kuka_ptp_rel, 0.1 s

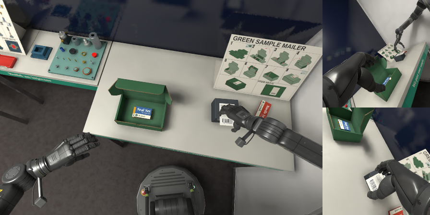R joints 75 78 -87 126 61 -48 32, 397 -270 939, 0 0 -100, 90 43 0, 72, tips 15 3 125, 21 90 126, 3 91 126, -12 91 122, -27 90 109. L joints 49 103 -76 116 9 50 63, 316 303 1036, 28 -64 -72, -35 63 -70, 76, tips 14 -1 124, 21 -91 125, 3 -92 125, -12 -92 122, -27 -94 107. Torso joints 326. Base. Camera 218 48 1715, 33 -3 -94, -9 -100 0

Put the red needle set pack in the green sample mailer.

R: PTP_REL {A1 -0.47, A2 1.15, A3 -0.05, A4 -4.29, A5 7.41, A6 2.34, A7 -10.88}
R: GRIP(72.6)
L: GRIP(75.9)
